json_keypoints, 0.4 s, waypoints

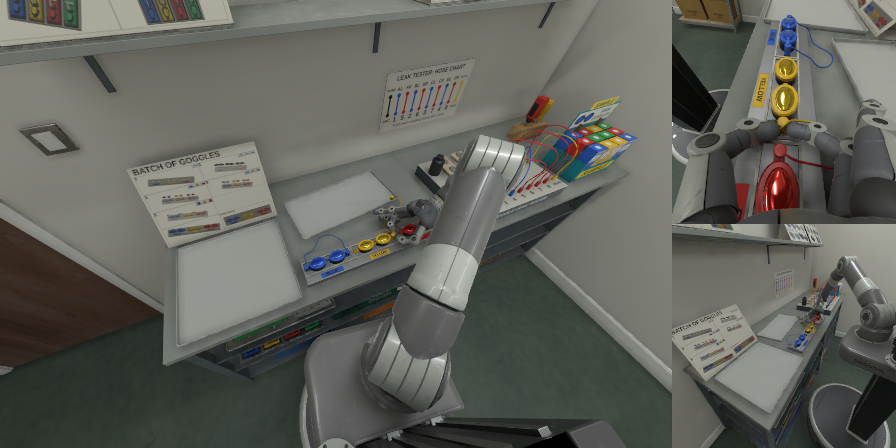R 478 -198 863, -13 82 -55, 98 18 4, 8, tips 0 -18 158, 30 106 172, 0 14 161, -30 102 174. Base. Camera 14 138 1591, 61 -15 -78, -24 -97 0
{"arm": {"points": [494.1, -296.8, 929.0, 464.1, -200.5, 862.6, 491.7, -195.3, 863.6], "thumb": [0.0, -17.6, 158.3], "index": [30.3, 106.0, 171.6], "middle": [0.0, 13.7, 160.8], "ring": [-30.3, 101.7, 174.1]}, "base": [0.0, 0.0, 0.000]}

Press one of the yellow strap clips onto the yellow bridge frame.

{"arm": {"points": [494.5, -298.6, 925.9, 468.5, -201.5, 859.6, 488.1, -197.8, 860.3], "thumb": [0.0, -5.6, 151.3], "index": [30.3, 109.0, 169.6], "middle": [0.0, -6.3, 148.8], "ring": [-30.3, 107.7, 169.8]}}
